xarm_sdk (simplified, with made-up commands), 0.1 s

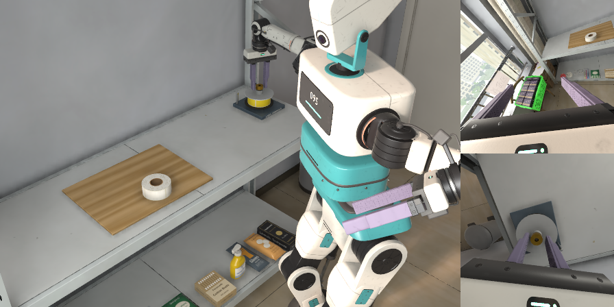R 16 -793 850, 0 0 -100, 100 8 0, 43. L 274 472 1226, 79 -35 -50, -57 -73 -39, 128. Base. Camera 727 1168 1904, -24 -80 -56, -96 29 0
right.set_servo_cartesian([16.5, -792.5, 849.7, 180.0, 0.2, 94.5])
right.set_gripper_position(289)
left.set_servo_cartesian([273.6, 472.2, 1226.3, -142.2, -51.0, -69.0])
left.set_gripper_position(850)
base.move(0.0, 0.0, 0.0)

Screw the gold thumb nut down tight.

right.set_servo_cartesian([16.2, -792.2, 849.7, 180.0, 0.2, 94.4])
right.set_gripper_position(176)
left.set_servo_cartesian([273.6, 472.1, 1226.3, -142.2, -51.0, -69.0])
base.move(-0.2, 0.0, 0.0)
